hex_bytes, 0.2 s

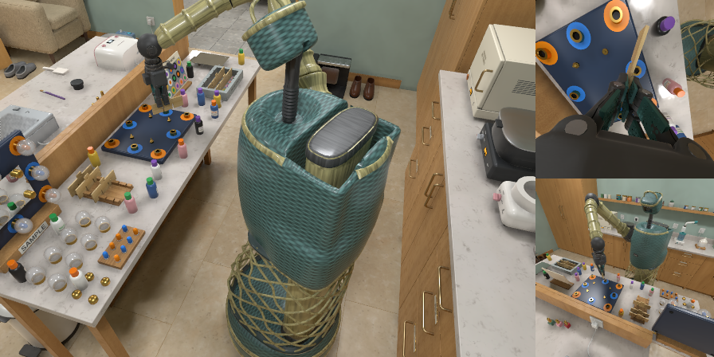R -407 840 1289, 1 100 0, 57 -1 -83, 3. Base. Camera 1015, 2 70 71, 100 -2 0

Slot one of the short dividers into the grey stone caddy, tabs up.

A1967D8067FC804925FFF800800800
